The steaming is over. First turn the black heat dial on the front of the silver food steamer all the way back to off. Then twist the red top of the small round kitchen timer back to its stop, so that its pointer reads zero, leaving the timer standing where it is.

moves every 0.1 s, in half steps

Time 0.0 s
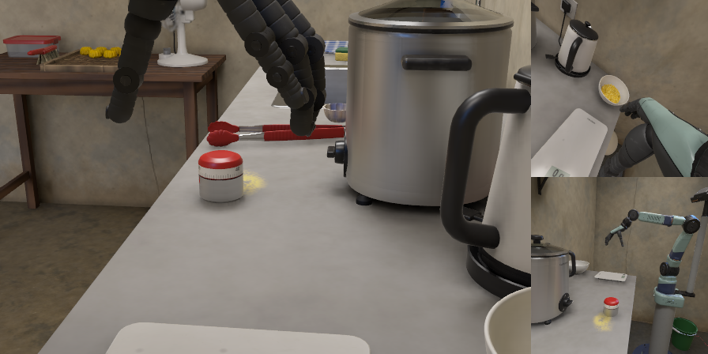C519 R497527353500600500599500487096t515488623i521606624m504606625r487607622l472604602e375484363

hold
Rt507504501i500503499m500501500
Rt537527501i501509496m500509499r500504499
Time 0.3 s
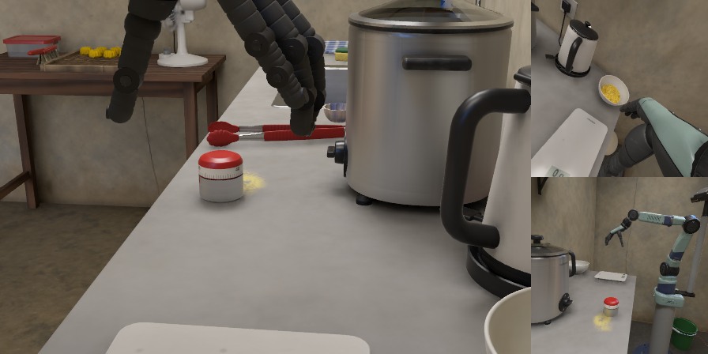C519 R497527353500600500599500487096t517489623i521606624m504606625r487607622l472604602e375484363

Rt557557487i503525486m500522495r499513495l497504497
Rt549581466i505530479m500538483r497528485l494509493
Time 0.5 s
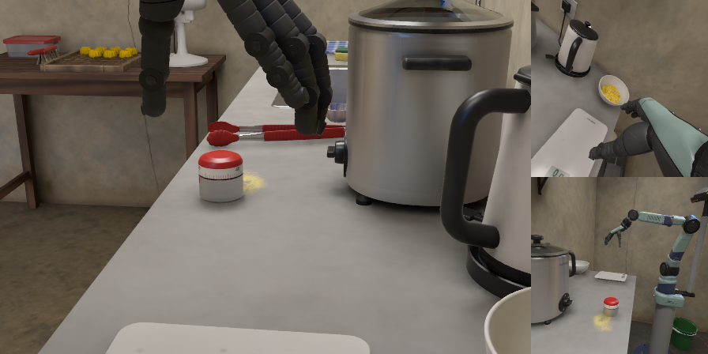C519 R497527353500600500599500487094t541503625i522611622m504613625r487609621l472605602e375484363

Rt509585453i504527478m500534480r496530480l490516486
Rt485559465i503515485m501521484l491516485
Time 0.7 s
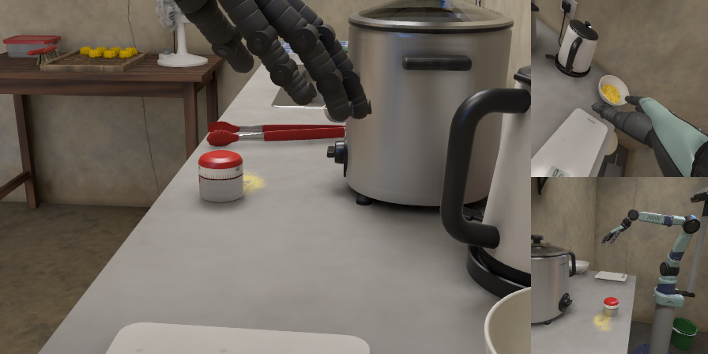C519 R497527353500600500599500487053t579572593i525635606m504645610r485634608l466612597e375484363

Rt480529482i501505495m501508492r498509492l495507493
Rt489509496i499500500m500501499l498502497
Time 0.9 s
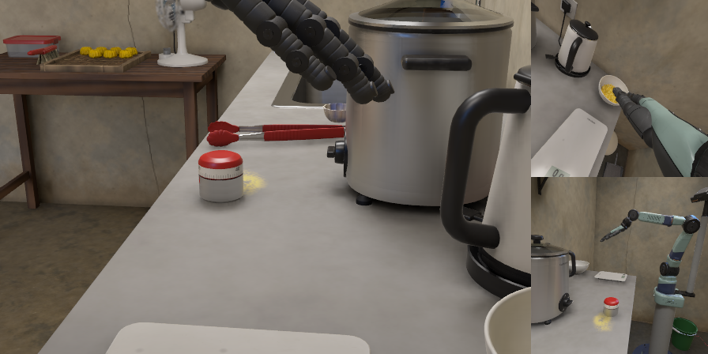C519 R497527353500600500599500487031t563599576i526639602m505652604r483642600l462620590e375484363

Rt495494506i493477517m499479514r500489509l499499501
Rt492479512i491443526m499426519r502449521l502477512
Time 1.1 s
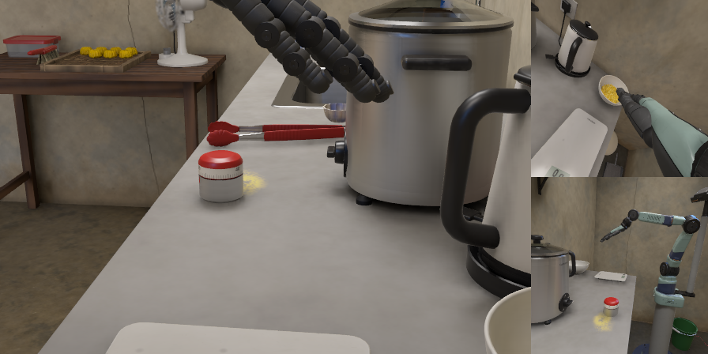C519 R497527353500600500599500487024t559600578i523632609m504646609r483640603l461618592e375484363

Rt483465510i493423518m501400484r505410499l510438506
Rt471457500i498441504m503423455r506417459l515426476
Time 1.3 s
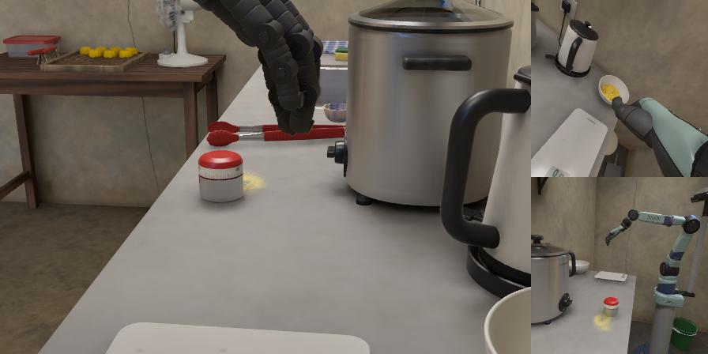C519 R497527353500600500599500487000t550581588i516582629m504575619r484586619l466588605e375484363

Rt473465493i500470497m502468456r506455447l511451456
Rt482478495i500492498l507484468
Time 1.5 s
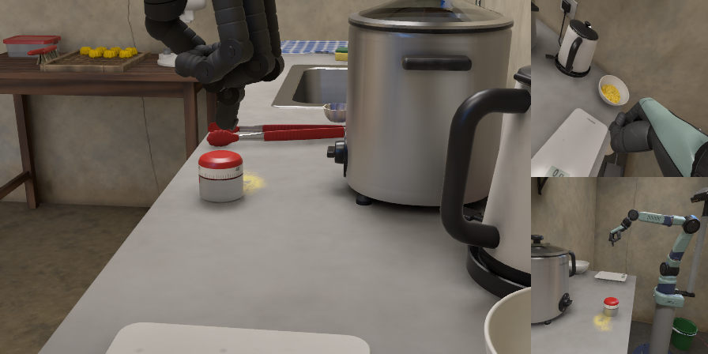C519 R497527353500600500599500487000t531555585i517554626m506544581r490541577l475539574e375484363

Rt491490498i500497499m500499494l503499488
Rt496498498i501496499l501500495
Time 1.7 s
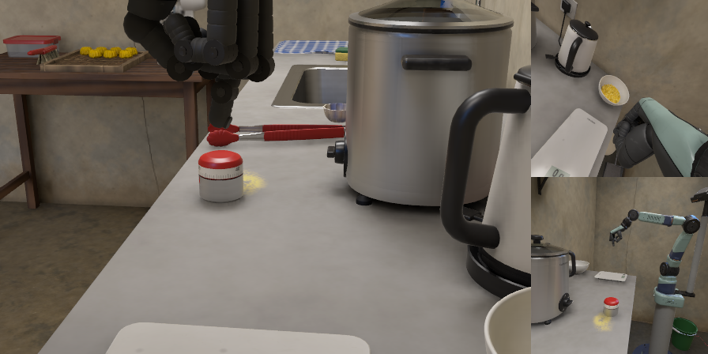C519 R497527353500600500599500487000t523546583i517551626m506543575r490541567l477538563e375484363

R504508527500498497500t498498499i500497499
R509518567500496490500t499499498i500498499
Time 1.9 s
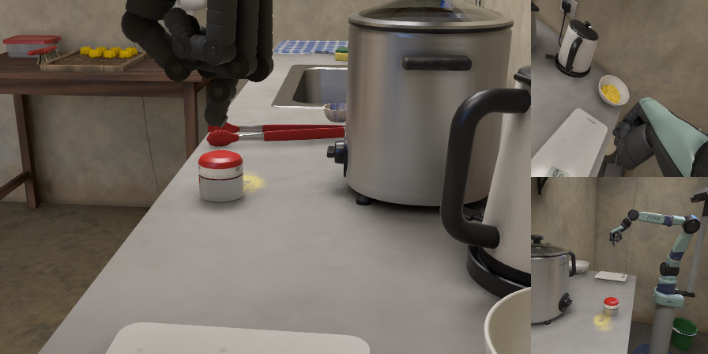C519 R498528354500600500599500488000t522545582i517549625m506543575r490541567l478538560e375484363

R512530607500494486500
R513536628500492483500
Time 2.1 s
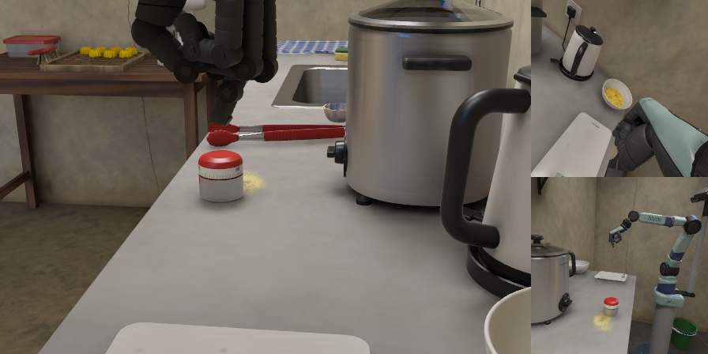C519 R499529362504600500599496489000t521544581i517548624m506543575r490541566l478538560e374485366

R514538633500492480500e484536563
R515538634500492480500
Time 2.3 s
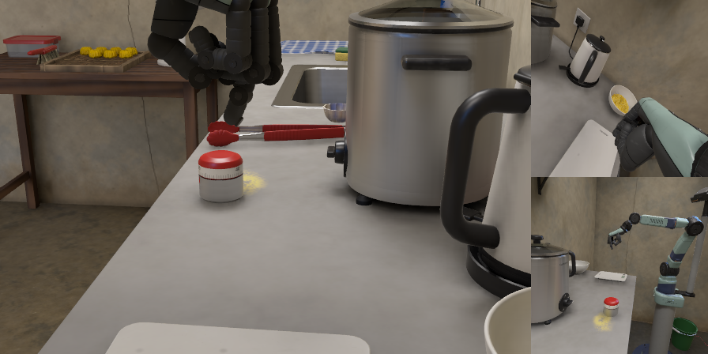C519 R500533372509600500599491491000t521544580i517548624m506543575r490541566l478538560e372488370

R515538634500492480500
R515538634500492480500
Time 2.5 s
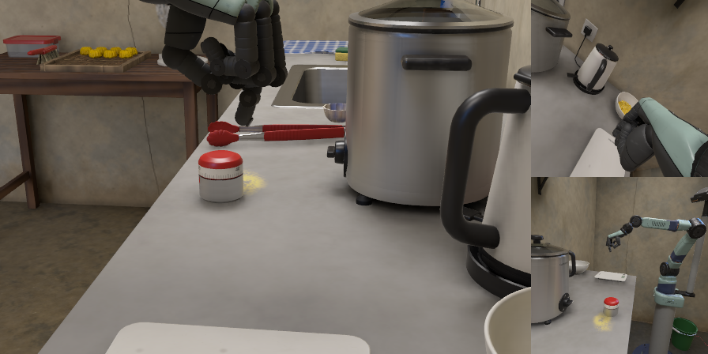C519 R502536383514599500599486494000t521544580i517548624m506543575r490541566l478538560e371491376

R515538634502492482500
R515538634502492482500
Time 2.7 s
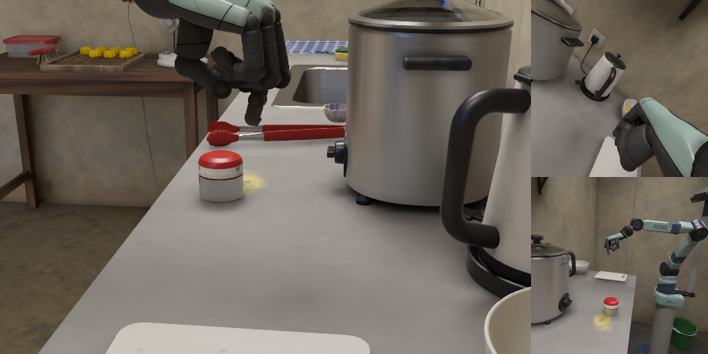C519 R503539394520598501598480496000t521544580i517548624m506543575r490541566l478538560e370495381

R517538633502492482500
R517538633500492480500
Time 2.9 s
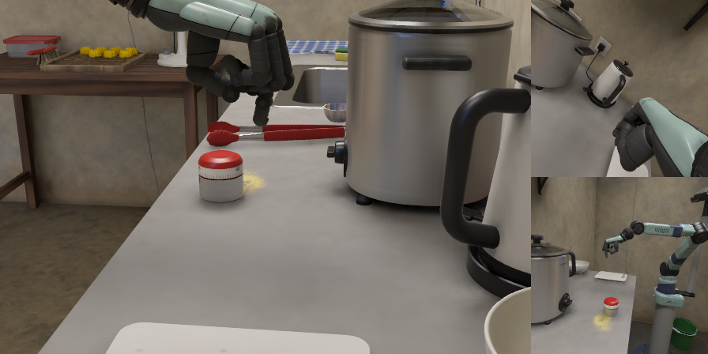C519 R505542405524597501597476498000t521544580i517548624m506543575r490541566l478538560e370499387

R515540634500492480500
R515540634500492480500
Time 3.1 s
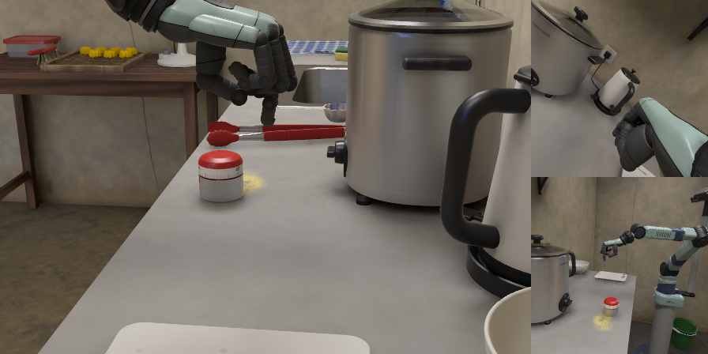C519 R506545416530595502595470500000t521544580i517548624m506543575r490541566l478538560e371504392

R517540633500492480500
R517540633502492482500
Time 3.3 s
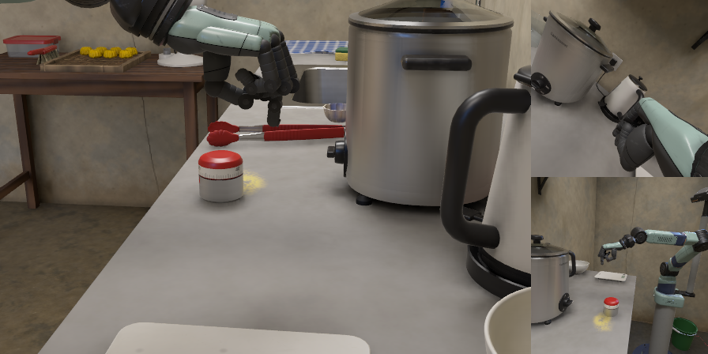C519 R508548427535594502594465502000t521544580i517548624m506543575r490541566l478538560e371511398

R517538633502492482500
R515540634502492482500
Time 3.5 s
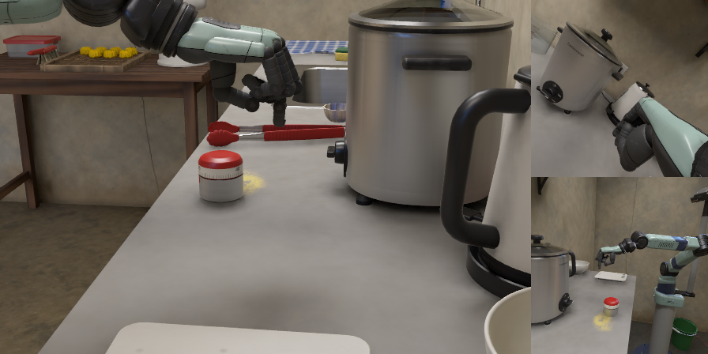C519 R509551437539592503592460504000t521544580i517548624m506543575r490541566l478538560e372517403

R515540634500492480500
R515540634500492480500
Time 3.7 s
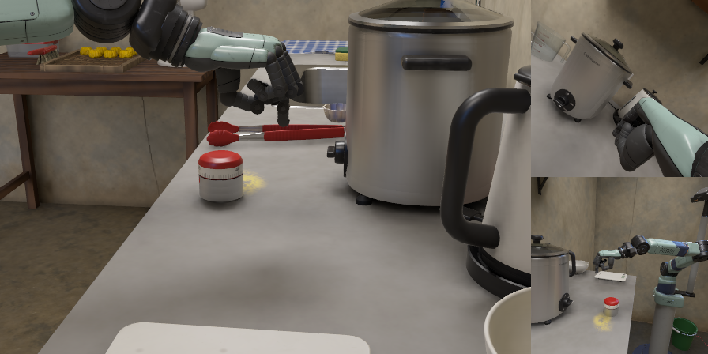C519 R511554448544590504589456506000t521544580i517548624m506543575r490541566l478538560e374525408

R517540633500492480500
R517538633500492480500
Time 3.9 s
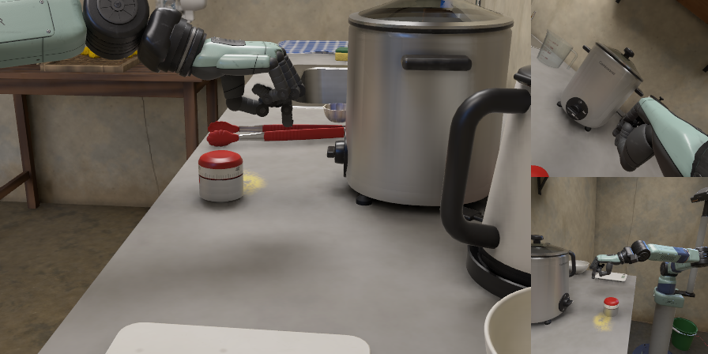C519 R512557459549587505587451508000t521544580i517548624m506543575r490541566l478538560e376533413

R514536620500492483500
R511530601502492486500
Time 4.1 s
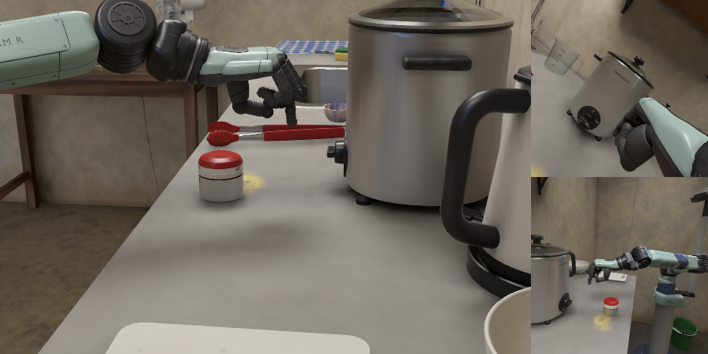C519 R514560470553584506584446510000t521544580i517548624m506543575r490541566l478538560e379542416

R507522569501494492500
hold
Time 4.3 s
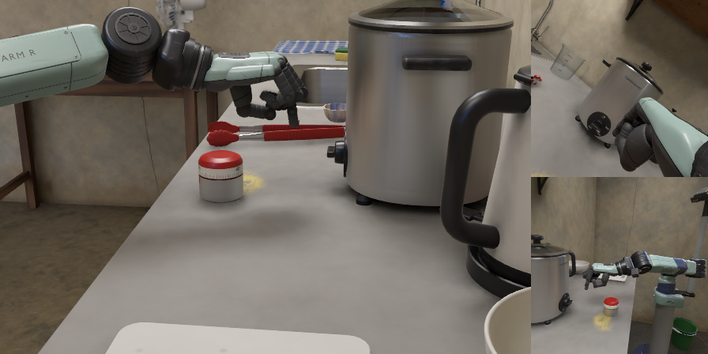C519 R515562477556583507582444511000t521544580i517548624m506543575r490541566l478538560e382547418

R502504516500498497500
hold
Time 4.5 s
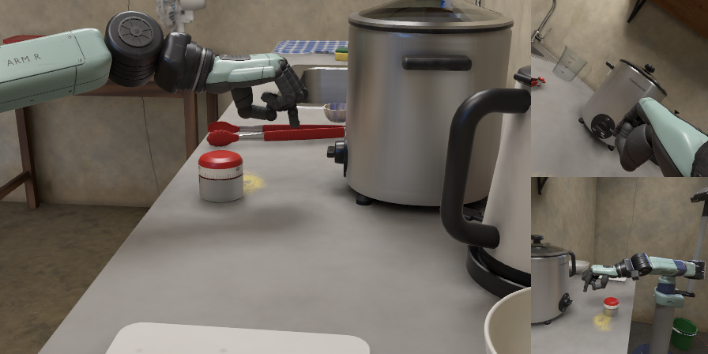C519 R515562479556582508581443511000t521544580i517548624m506543575r490541566l478538560e383548418

hold
hold
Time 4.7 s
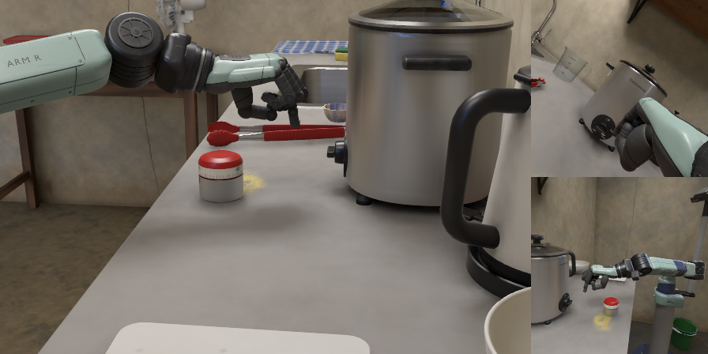C519 R515562479557582508581443511000t521544580i517548624m506543575r490541566l478538560e383548418

R523510511
R543520526
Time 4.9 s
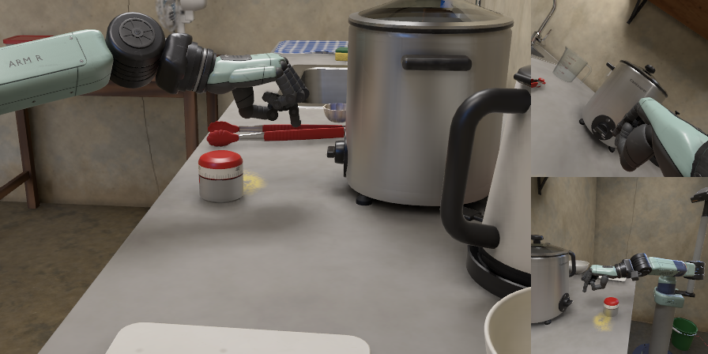C519 R516563480557582508581443511000t521544580i517548624m506543575r490541566l478538560e383548418

R564534535500502500500
R567536538
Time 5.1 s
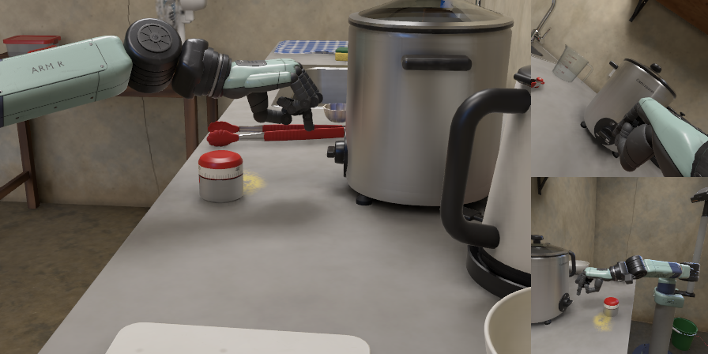C519 R521565483557582508581443511000t521544580i517548624m506543575r490541566l478538560e390551419

R557536528
R540530518
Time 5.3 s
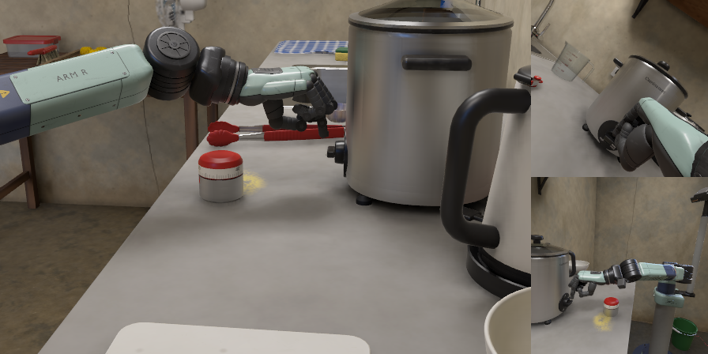C519 R526568485557582507581443511000t521544580i517548624m506543575r490541566l478538560e397554418

R523526511
R511524505
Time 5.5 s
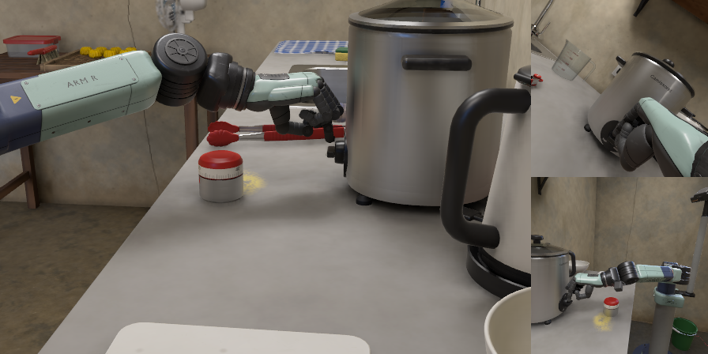C519 R528570486557582507581443511000t521544580i517548624m506543575r490541566l478538560e401556418

R505522504e504504499
R501522504i499503501
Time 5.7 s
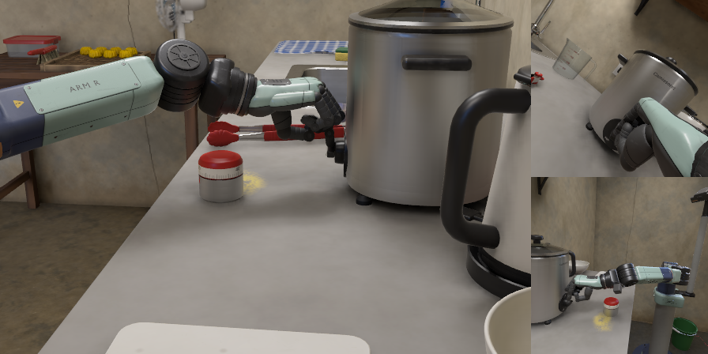C519 R528572486557582508581443511000t521544580i517547624m506543575r490541566l478538560e401557418

R500520503
R501522502
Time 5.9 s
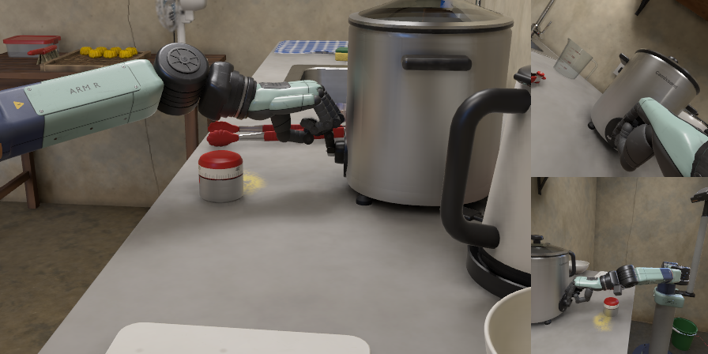C519 R528573487557582508581442511000t521544580i517548624m506543575r490541566l478538560e401557418

R502522499e498502501
R504522495i500502501e497498500
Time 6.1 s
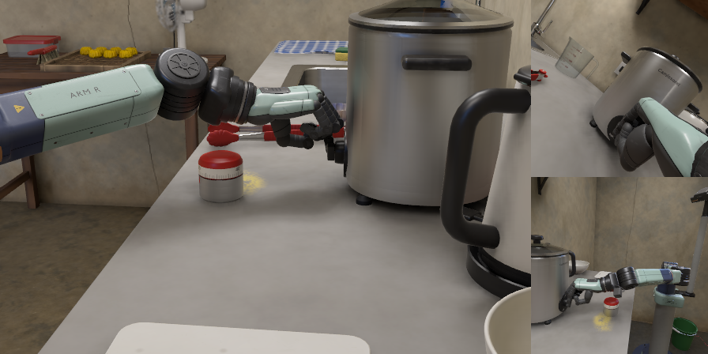C519 R528575487557582508581443511000t521544580i517548624m506543575r490541566l478538560e401557418

R503518493i500502501e496494501
R501514492i500501500e493494500
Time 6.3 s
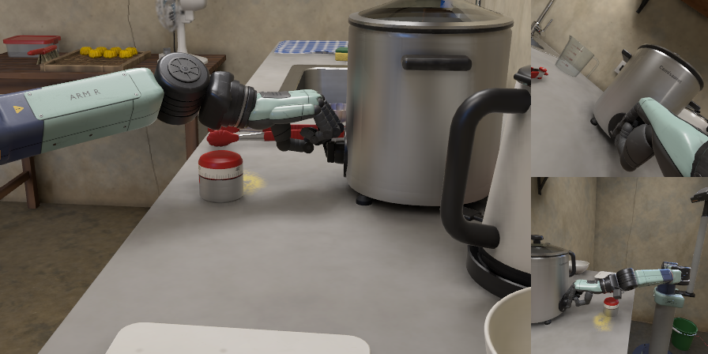C519 R528576486557582508581443511000t521544580i517548625m506543575r490541566l478538560e401557418

R501508492i500499500
R499504491i500498499
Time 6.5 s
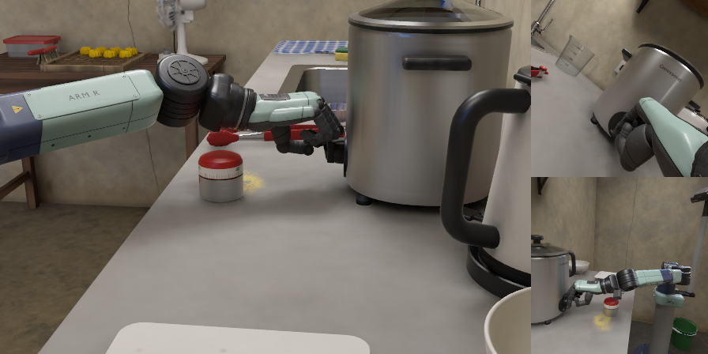C519 R528577486557582508581442511000t521544580i517548625m506543574r490541566l478538560e400556418

R501502492
R497498492
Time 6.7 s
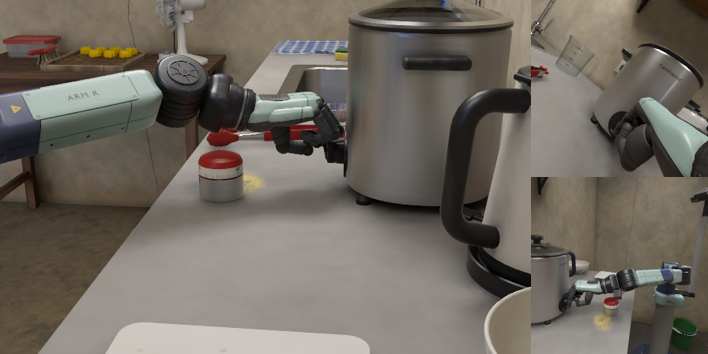C519 R528577486557582508581443511000t521544580i517548624m506543574r490541566l478538560e400556418

R475480493i500498500
R448460493i500497499
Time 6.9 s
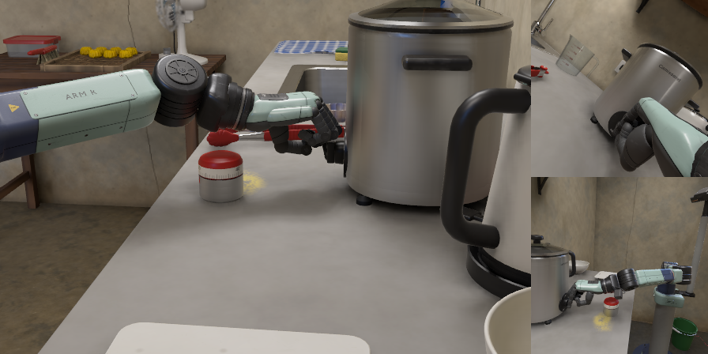C519 R526576485557582508581443511000t521544580i517549625m506543574r490541566l478538560e399556419

R428438482i501495498
R424426473i500499500
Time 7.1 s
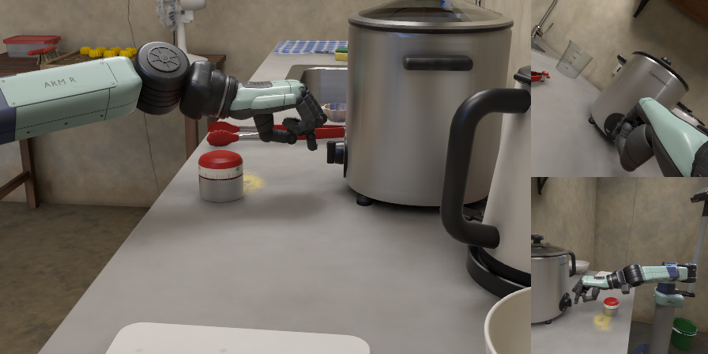C519 R520571484557582508581443511000t521544580i518545623m506543574r490541566l478538560e393553419

R429424462
R437426457
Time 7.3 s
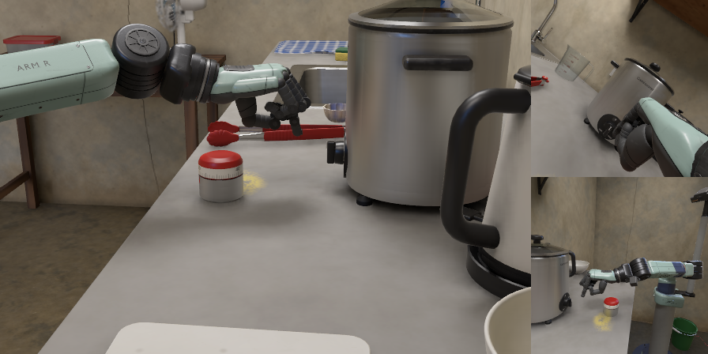C519 R515565481557582508581442511000t521544580i517547624m506543574r490541566l478538560e385548418

R456446465i500501500
hold
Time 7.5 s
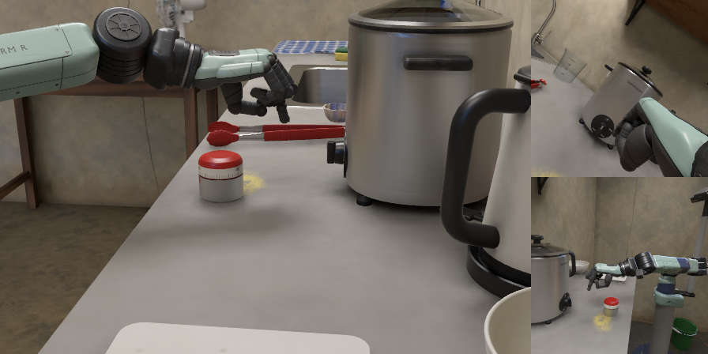C519 R511561478557582508581442511000t521544580i517547624m506543574r490541566l478538560e380543417

hold
hold
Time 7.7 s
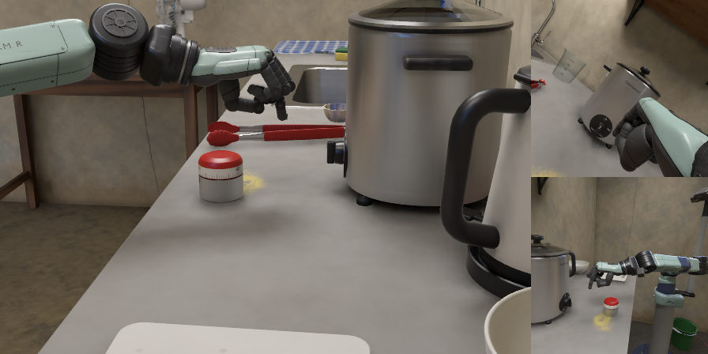C519 R510559477557582508581443511000t521544580i517548624m506543574r490541566l478538560e378542416

hold
Ri500498500
Rt500500508i499507502m500500504r500499500
Rt498492529i499527505m499505522r499498513l501499505
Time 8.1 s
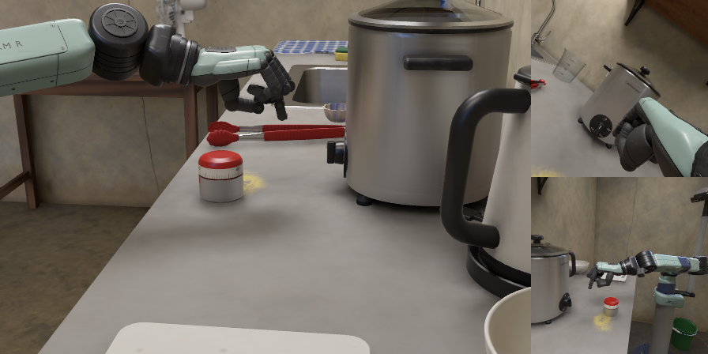C519 R510559477557582508581443511000t521544582i517549625m506543576r490540566l478538560e378542416

Rt495468542i500541503m498528543r498509538l500501526
Rt495449532i502541499m499552543r497546553l497525546
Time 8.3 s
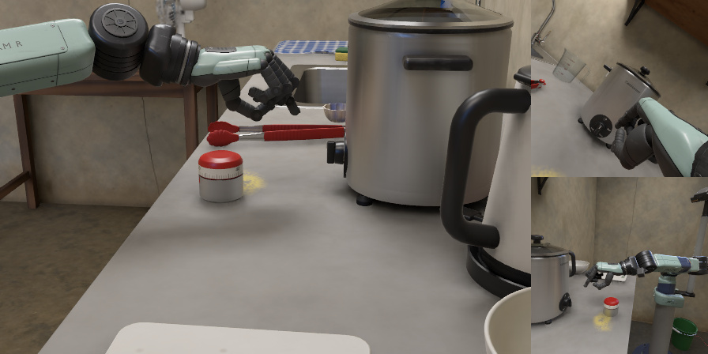C519 R510559477557582508581443511000t520541601i516566628m505545590r490538575l479537564e378542416

Rt497456513i502530495m499550525r498562538l493560537
Rt499473499i502521495m500535506l494561514
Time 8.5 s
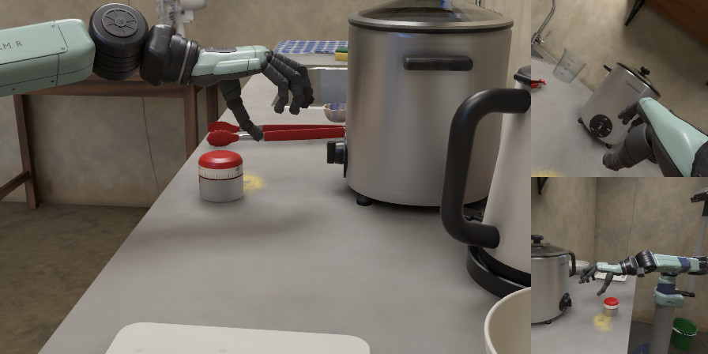C519 R510559477557582508581443511078t516499625i518594627m504590625r487579622l474565608e378542416

Rt499489498i503512497m500517500r500522500l499535497
Rr500511499l501512495
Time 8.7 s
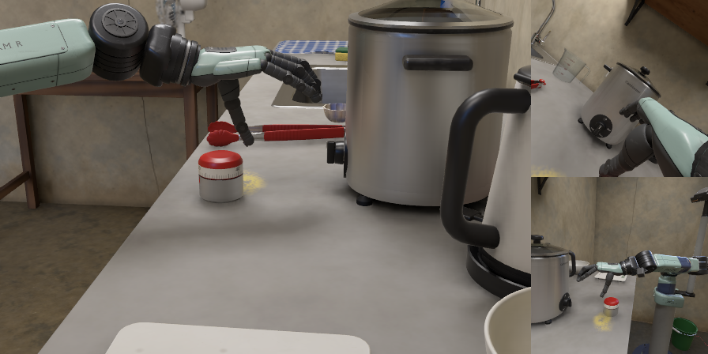C519 R510559477557582508581443511096t515489623i519601626m504604625r488600623l472599605e378542416

Rr500507499l500506497
R497500500t500506502i501497501m500496500r500498499l500497501
